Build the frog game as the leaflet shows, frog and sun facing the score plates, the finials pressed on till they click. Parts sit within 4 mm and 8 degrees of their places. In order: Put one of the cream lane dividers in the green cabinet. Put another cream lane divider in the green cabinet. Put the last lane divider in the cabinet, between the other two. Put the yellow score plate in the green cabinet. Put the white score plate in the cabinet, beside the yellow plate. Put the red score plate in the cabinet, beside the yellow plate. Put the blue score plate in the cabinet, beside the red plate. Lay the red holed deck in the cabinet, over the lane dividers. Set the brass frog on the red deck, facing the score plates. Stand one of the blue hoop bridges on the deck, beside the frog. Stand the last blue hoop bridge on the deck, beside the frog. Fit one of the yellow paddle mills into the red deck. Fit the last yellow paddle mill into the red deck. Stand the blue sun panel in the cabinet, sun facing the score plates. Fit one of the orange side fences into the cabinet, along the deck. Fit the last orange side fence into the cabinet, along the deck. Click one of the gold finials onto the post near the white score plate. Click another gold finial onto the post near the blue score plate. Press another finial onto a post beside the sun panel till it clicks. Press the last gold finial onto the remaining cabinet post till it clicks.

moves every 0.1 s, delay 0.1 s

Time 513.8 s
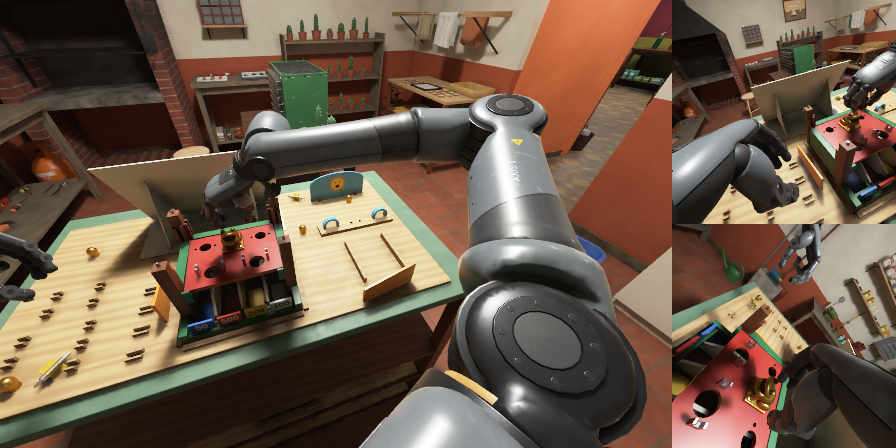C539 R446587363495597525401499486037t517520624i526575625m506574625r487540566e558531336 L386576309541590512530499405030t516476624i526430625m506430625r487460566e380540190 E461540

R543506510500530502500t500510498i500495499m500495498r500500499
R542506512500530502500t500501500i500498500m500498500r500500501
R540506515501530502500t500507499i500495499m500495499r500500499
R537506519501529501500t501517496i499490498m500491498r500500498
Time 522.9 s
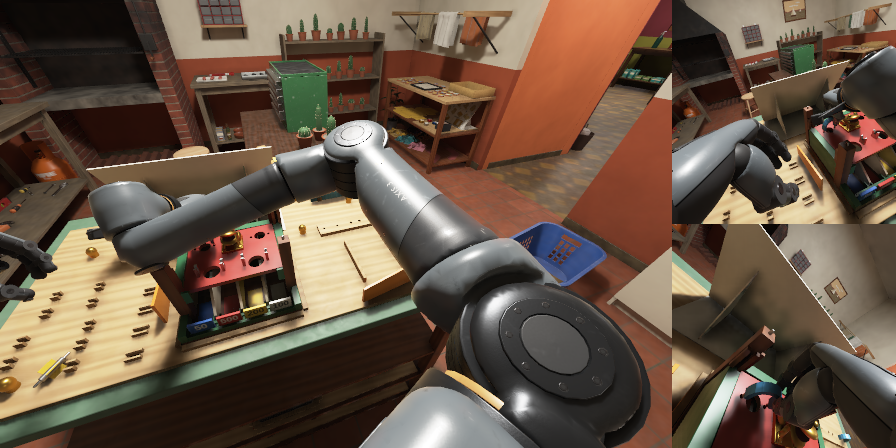C539 R424597362517596521493480598001t517535623i524558626m506546620r486543556e508540336 L386575309541591512530499405030t516476624i526430625m506430625r487460566e379540190 E461540

R500507500e497500499
R500507500
hold
hold
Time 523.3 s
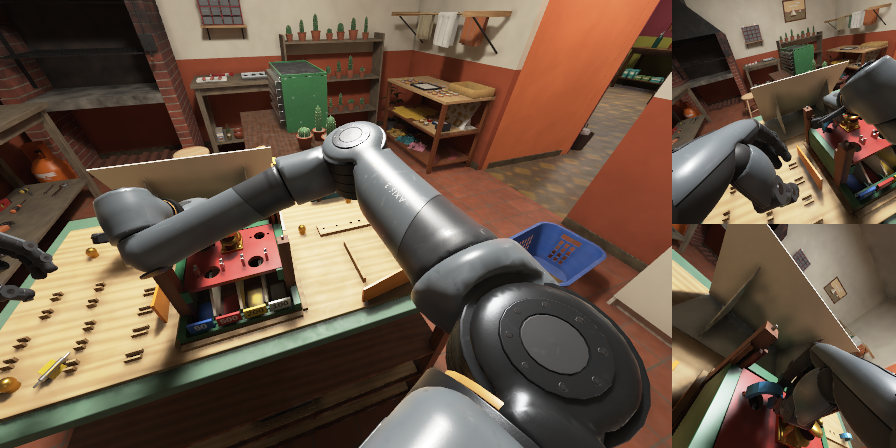C539 R424600362517596521493480598000t516535623i524558626m506546620r486543556e507540336 L386575309541591512530499405030t516476624i526430625m506430625r487460566e379540190 E461540

R497502498
hold
L499500499
hold
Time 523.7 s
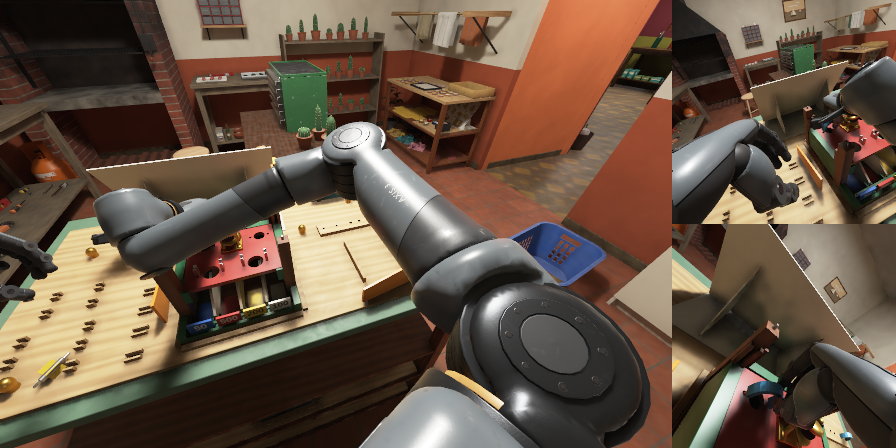C539 R424600362517596521493480598000t516535623i524558626m506546620r486543556e507540336 L386575309541591512530499405030t516476624i526430625m506430625r487460566e379540190 E461540

hold
Rt506515495i499483493
hold
R498502499
R498501499
R498496499
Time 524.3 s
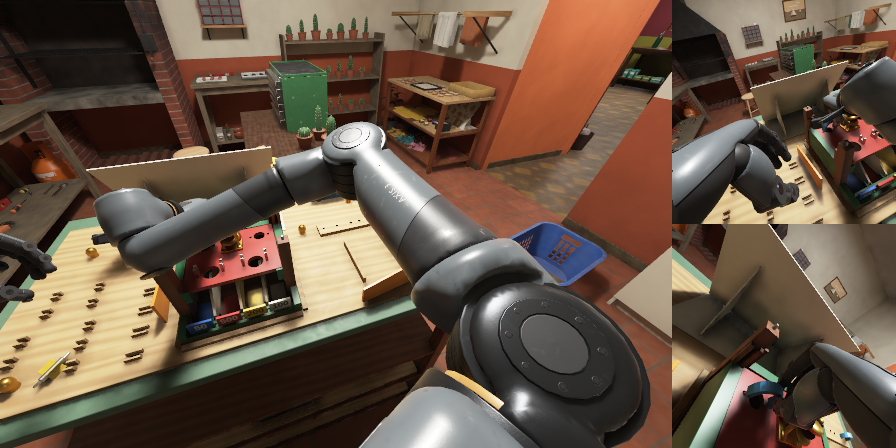C539 R424600362517596521493480598000t516535623i524558626m506546620r486543556e507540336 L386575309541591512530499405030t516476624i526430625m506430625r487460566e379540189 E461540

R498491499 L499500501
R499492499 L500500501
hold
R501499500
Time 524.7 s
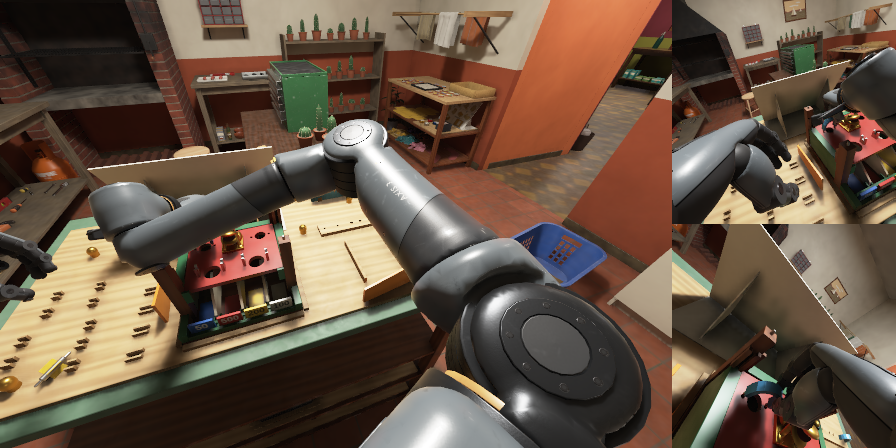C539 R424597362517596521493480598001t517535623i524558626m506546620r486543556e508539336 L386576309541591512530499405030t516476624i526430625m506430625r487460566e379540190 E461540

hold
hold
hold
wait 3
R501500500
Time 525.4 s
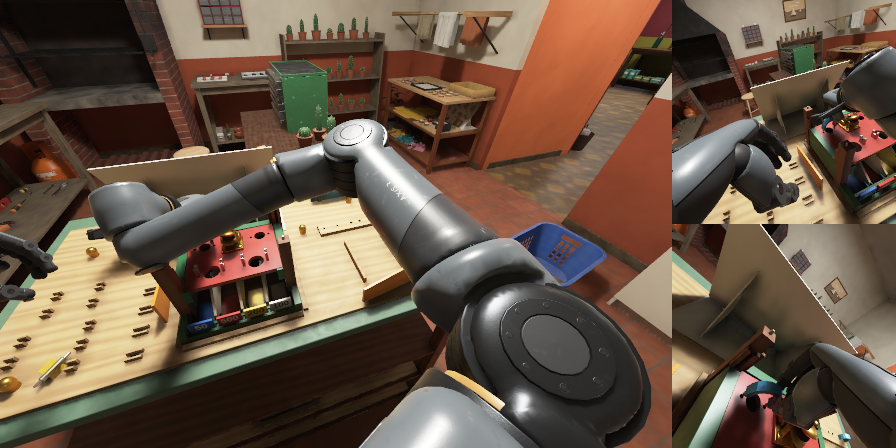C539 R424597362517596521493480598001t517535623i524558626m506546620r486543556e508539336 L386575309541591512530499405030t516476624i526430625m506430625r487460566e379540190 E461540

hold
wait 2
R500501501499500498500
R500502502499501496500
R499502502500501496500
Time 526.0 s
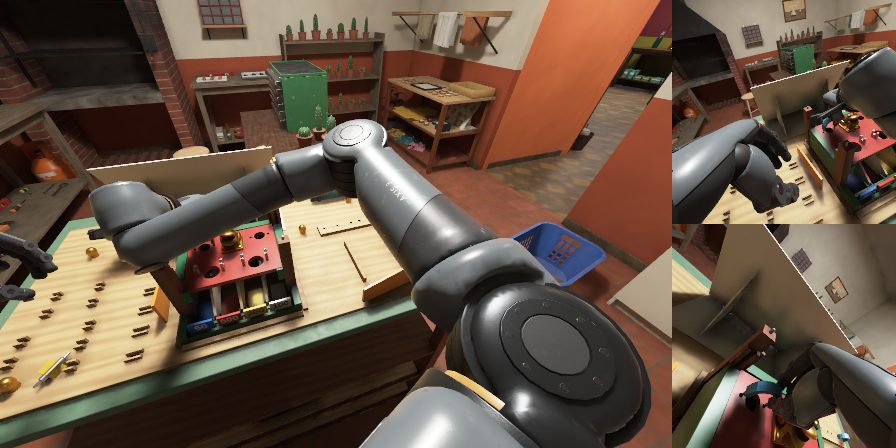C539 R424597362520596520493481598001t517535623i524558626m506546620r486543556e507540336 L386575309541591512530499405030t516476624i526430625m506430625r487460566e379540190 E461540

R499501502500501496500
hold
R500500500
R501501500
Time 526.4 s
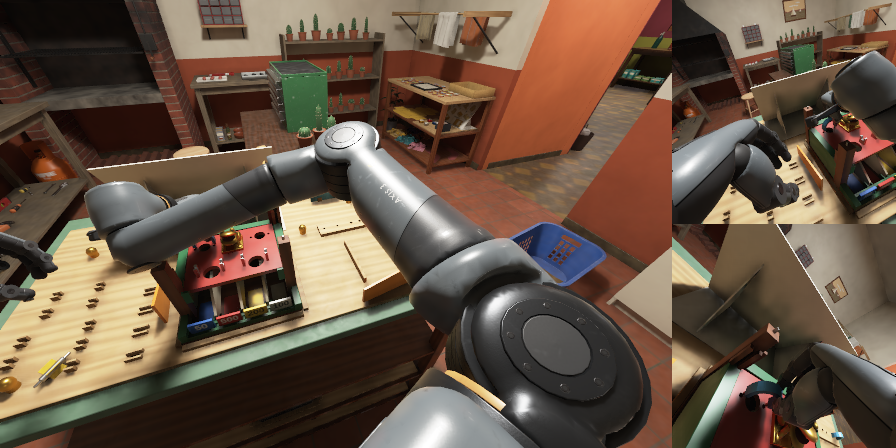C539 R424598363524595520493482598001t517535623i524558626m506546620r486543556e505540335 L386576309541591512530499405030t516476624i526430625m506430625r487460566e379540190 E461540

R501502500
R500503500
R500504500
hold
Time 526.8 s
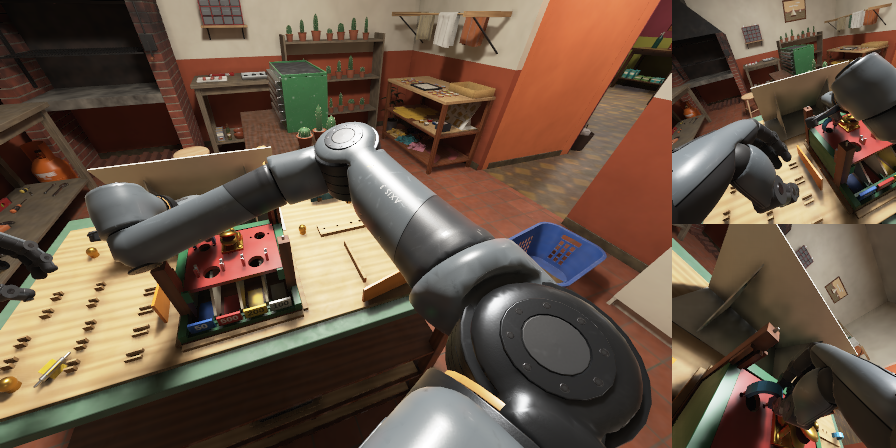C539 R424598363523595520493481598001t517535623i524558626m506546620r486543556e505540335 L386575309541591512530499405030t516476624i526430625m506430625r487460566e379540190 E461540

R500504501
hold
R499504500
R499504499
